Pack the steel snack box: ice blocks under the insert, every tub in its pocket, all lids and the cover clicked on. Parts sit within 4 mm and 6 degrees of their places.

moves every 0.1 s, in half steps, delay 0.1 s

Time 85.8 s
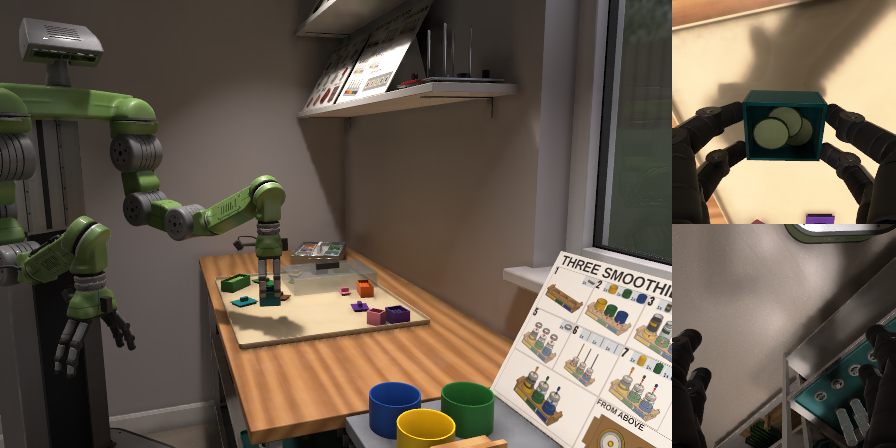C509 R370608507500600500546500589126t518426647i518574647m482574647r482426647e308567548 L454593579500600500489500599059t519538646i518463646m482463646r482537646e390554615

L521488613503506500500
L521486613
L521486613501504502500
L521488613501506502500
L520486611502506499500
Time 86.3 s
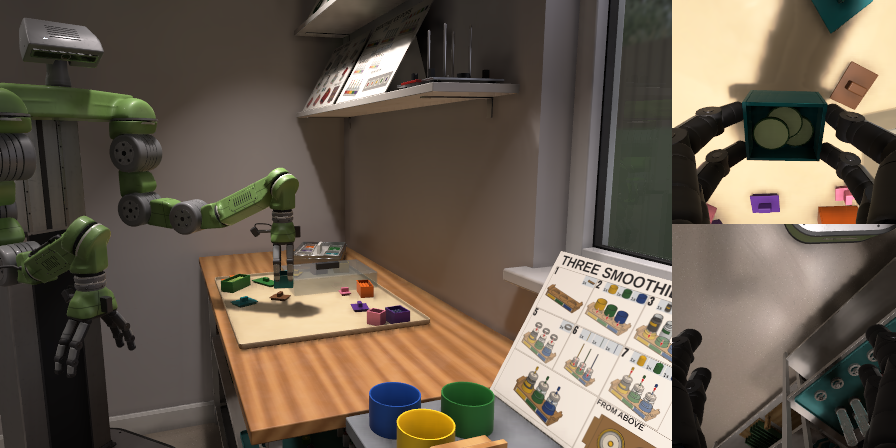C509 R370608507500600500546500589126t518426647i518574647m482574647r482426647e308567548 L460590609500600500494500600059t519538646i518463646m482463646r482537646e390551628

L520486611502506499500
L521486610502506499500
L521486610503506500500
L521486610503506500500
L520486608502506499500
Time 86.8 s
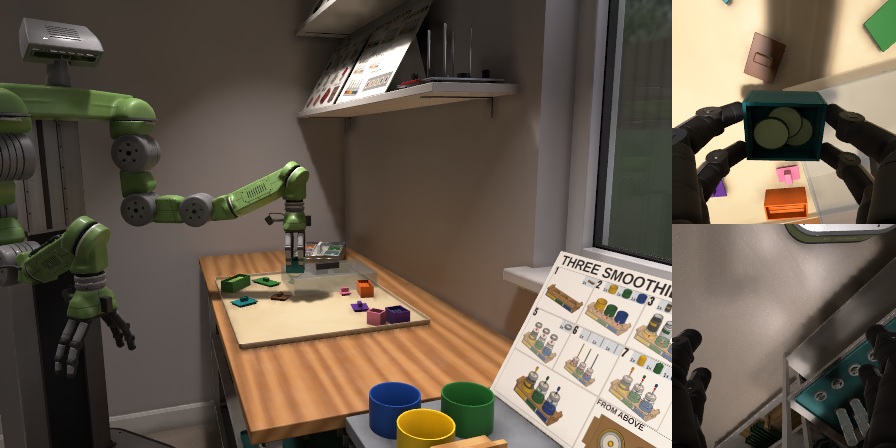C509 R370608507500600500546500589126t518426647i518574647m482574647r482426647e308567548 L467586642499600501500499600059t519538646i518463646m482463646r482537646e394546641

L520486608502506499500
L519488609502504499500
L519492609502504499500
L520498608502506499500
L520504608502506499500
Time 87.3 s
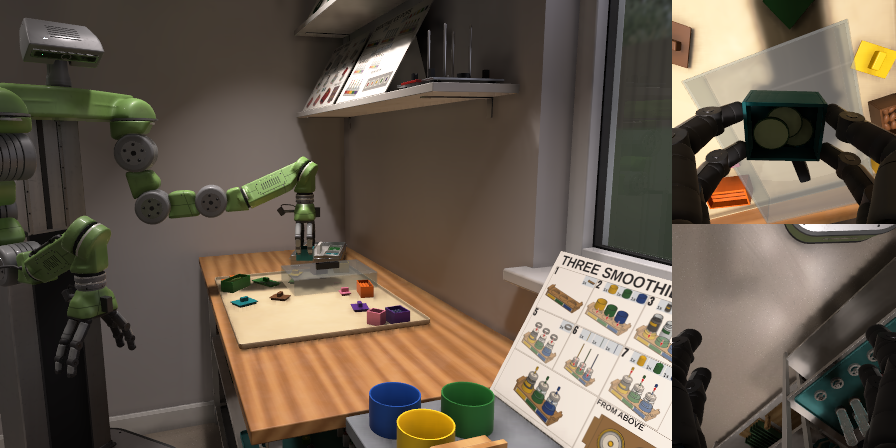C509 R370608507500600500546500589126t518426647i518574647m482574647r482426647e308567548 L472584668499600501505499600059t519538646i518463646m482463646r482537646e400542651

Re502502499 L520514608502506499500e526464553
L519518604500506497500
L517516588
L513514569503502498500
L507506538503502498500
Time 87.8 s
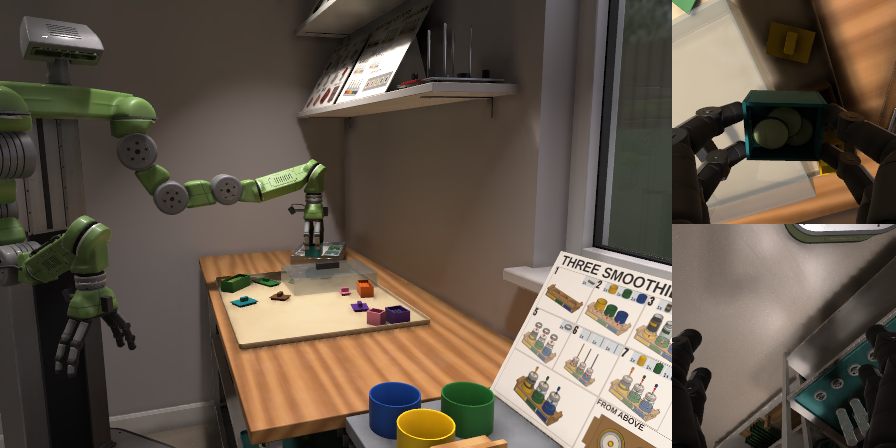C509 R370608508500600500546500589126t518426647i518574647m482574647r482426647e308567547 L478588696499600500510500599059t519538646i518463646m482463646r482537646e408535665

hold
hold
hold
hold
hold
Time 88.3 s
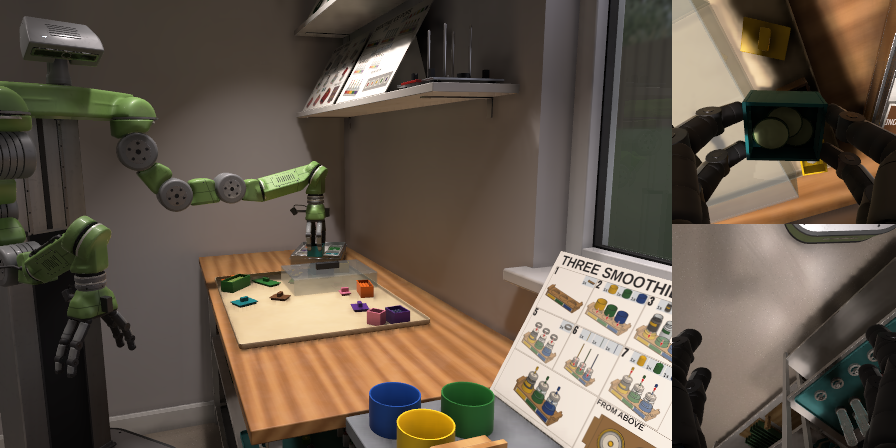C509 R370608507500600500546500589126t518426647i518574647m482574647r482426647e308567547 L479589701500600501511499599059t519538646i518463646m482463646r482537646e409534668

hold
L498496497
hold
hold
hold
B499503500
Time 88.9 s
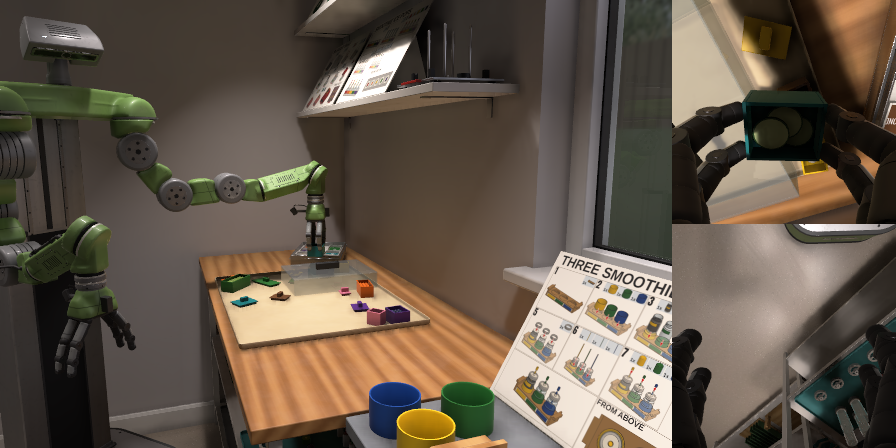C509 R370608507500600500546500589126t518426647i518574647m482574647r482426647e308567548 L479589701500600501511499599059t519538646i518463646m482463646r482537646e409534667

L497498500 B498511500
B495521501
B492532501
L499504508 B490542501
B488549501
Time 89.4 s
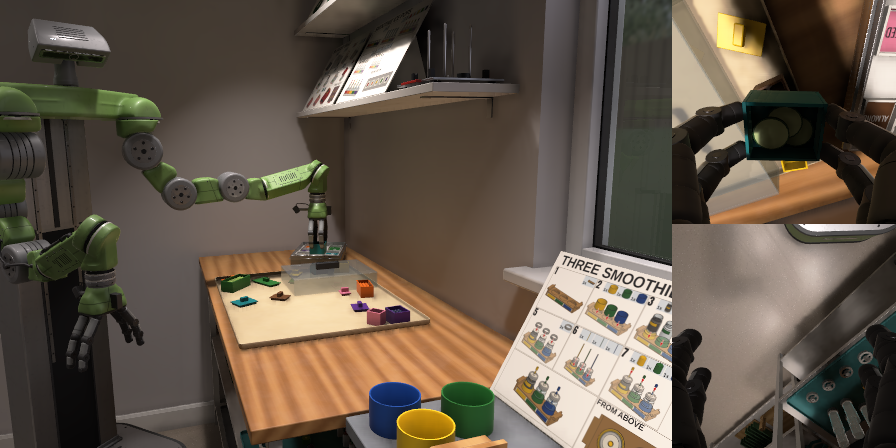C509 R373608520500600500545500589126t518426647i518574647m482574647r482426647e311567561 L482589713500600502511498599059t519538646i518463646m482463646r482537646e412534681

B487554501
B487556501
B487555501
B487552501
B489548501
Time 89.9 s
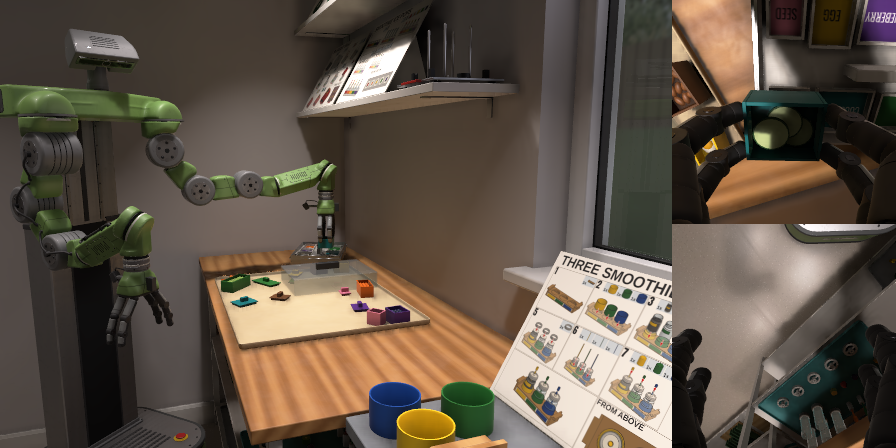C509 R380608547500600500545500589126t518426647i518574647m482574647r482426647e317567584 L488590741500600501510499599059t519538646i518463646m482463646r482537646e418534704

B491540501
B493531501
B495520501
B498509500
hold
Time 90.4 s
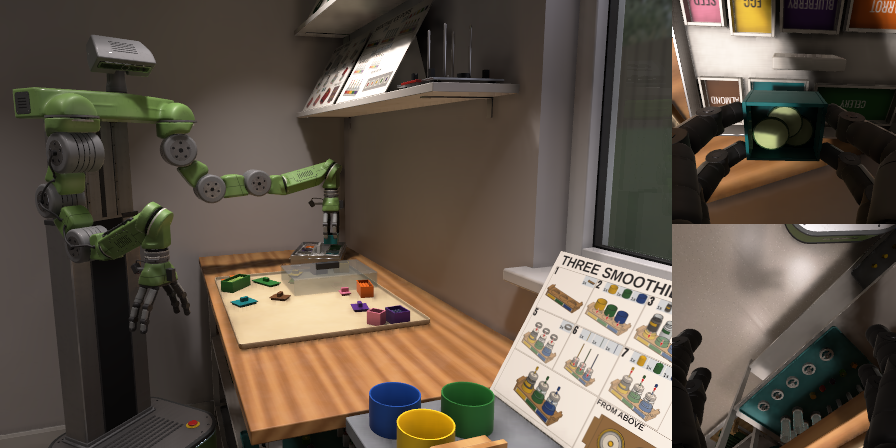C509 R385608565500600499545501589126t518426647i518574647m482574647r482426647e322567603 L492590759500600501510499599059t519538646i518463646m482463646r482537646e422534724

hold
hold
hold
hold
hold
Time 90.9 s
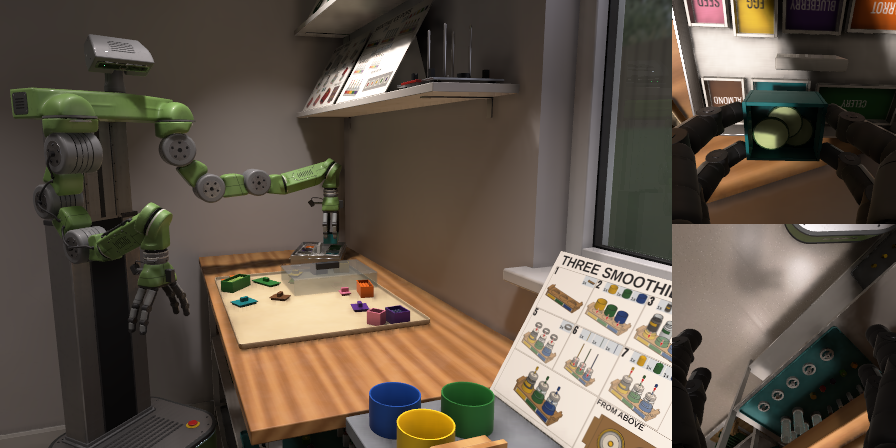C509 R385608564500600500545500589126t518426647i518574647m482574647r482426647e322567604 L492589758500600501510499599059t519538646i518463646m482463646r482537646e422534724

hold
hold
hold
L499508496505500494500
L501518492510502490500
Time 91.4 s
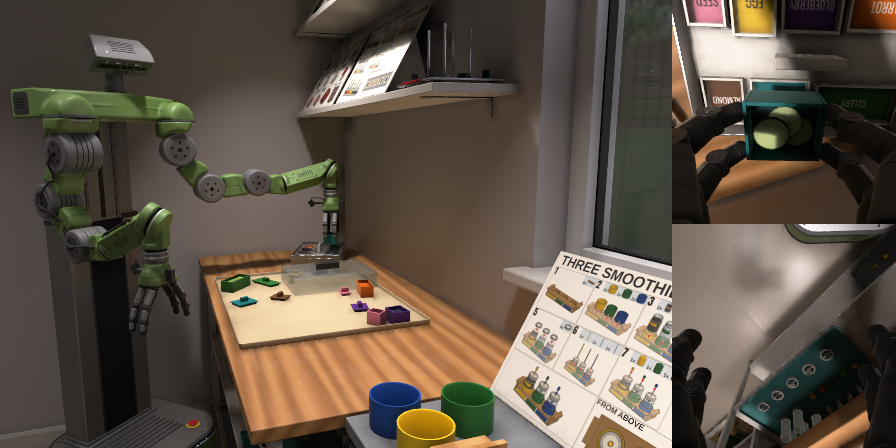C509 R385608564500600500545500589126t518426647i518574647m482574647r482426647e322567604 L492589758500600502510498599059t519538646i518463646m482463646r482537646e422534724

L500526490508502491500
L500526493505500494500
L499524496
L499518498
L497516500
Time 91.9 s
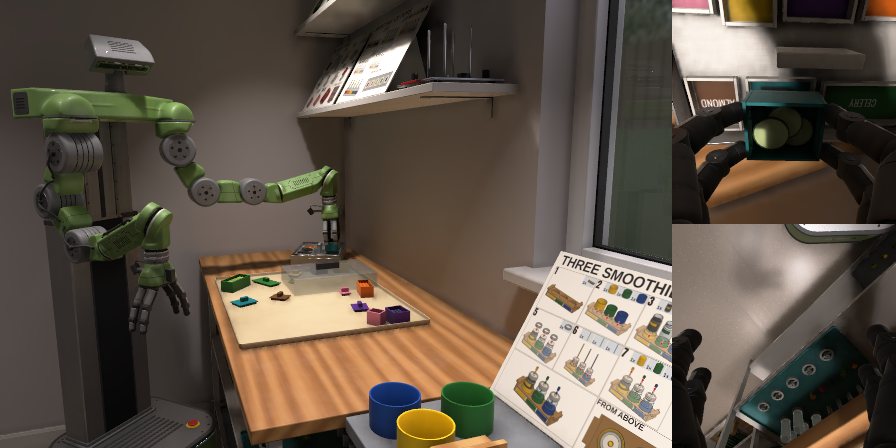C509 R385608564500600500545500589126t518426647i518574647m482574647r482426647e322567604 L493597757506600507510493599059t519538646i518463646m482463646r482537646e419542721

L496514498
L492508496
L490502493
L495500496495500506500
L503504500491500515500
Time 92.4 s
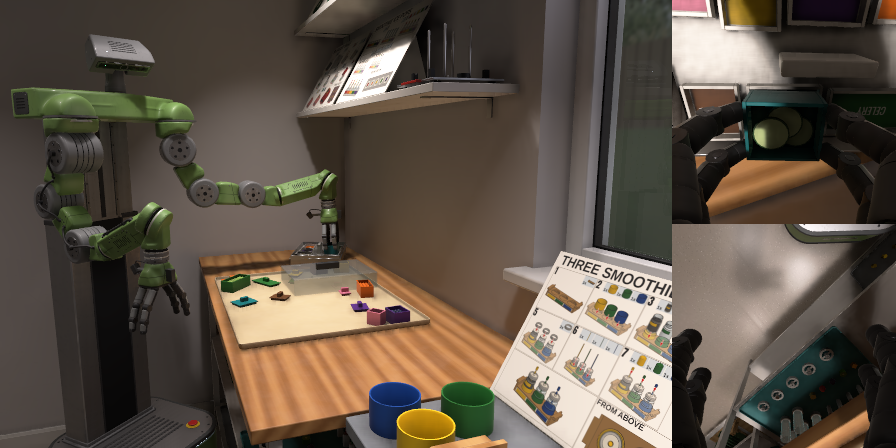C509 R385608564500600500545500589126t518426647i518574647m482574647r482426647e322567604 L492600756506600506510493599059t519538646i518463646m482463646r482537646e418545721

L505506504493500510500
L501504502496500505500
L497500500
hold
hold
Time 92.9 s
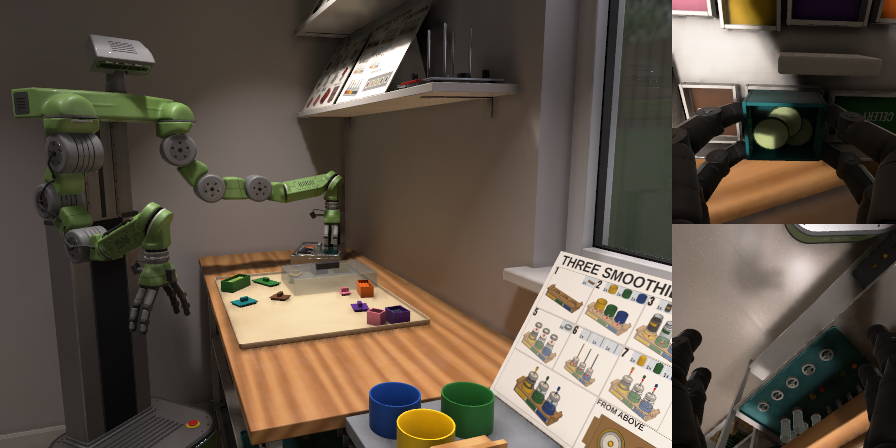C509 R385608564500600500545500589126t518426647i518574647m482574647r482426647e322567604 L493601756498600502511498599059t519538646i518463646m482463646r482537646e423540723

hold
L500500500t500492499i500513498m500512498r500487498
L500500500t500497500i500504500m500504500r500496500
L497500500t500501500i500499500m500499500r500501500
L496500498t500501500i500499500m500499500r500501500
